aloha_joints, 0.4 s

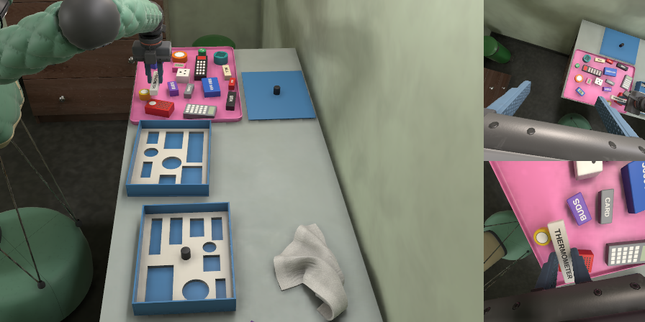R joints 124 26 -120 121 -70 64 1, 604 0 92, 0 1 -100, 99 -14 0, 23. L joints 137 68 -91 117 105 -103 50, 584 385 478, 43 0 -90, 0 -100 0, 110. Torso joints 546. Base. Camera 659 -1447 966, 12 75 -65, 99 -14 2
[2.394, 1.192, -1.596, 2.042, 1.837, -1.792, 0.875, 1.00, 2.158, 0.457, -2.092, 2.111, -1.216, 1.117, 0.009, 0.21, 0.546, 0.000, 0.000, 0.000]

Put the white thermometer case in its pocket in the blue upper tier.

[2.394, 1.194, -1.596, 2.041, 1.837, -1.792, 0.873, 1.00, 2.201, 0.677, -2.168, 2.198, -1.265, 1.169, -0.123, 0.00, 0.546, 0.000, 0.000, 0.000]
